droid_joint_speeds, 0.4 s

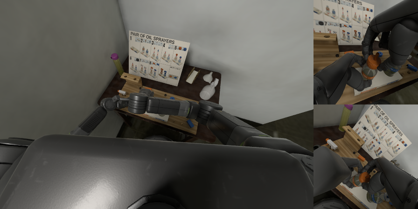R joints 43 1 -81 106 6 -108 87, 336 96 880, 1 0 -100, 100 -7 1, 26, tips 9 27 124, 25 66 125, 6 69 125, -10 43 56, -22 42 51. L joints -4 35 -23 106 73 -42 9, 340 98 812, -21 -72 -67, -96 27 0, 39, tips 12 -19 124, 26 -72 126, 9 -73 127, -10 -43 56, -22 -42 51. Torso joints 357. Base. Head 4 64. Camera 55 6 1428, 44 3 -90, 6 -100 0

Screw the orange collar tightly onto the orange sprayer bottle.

[0.00, 0.00, 0.00, 0.00, 0.00, 0.00, 0.00, 0.70, -0.051, -0.101, 0.045, 0.012, 0.050, 0.018, 0.004, 0.053, 0.020, 0.000, 0.000, 0.000, 0.000, 0.000, 0.000, 0.00, 0.00, 0.00, 0.00, 0.00, 0.00, 0.00, 0.56, -0.020, 0.108, 0.038, 0.010, -0.071, 0.021, 0.004, -0.066, 0.026, 0.000, 0.000, 0.000, 0.000, 0.000, 0.000, 0.000, 0.000, 0.000, 0.000, 0.00, 0.00]
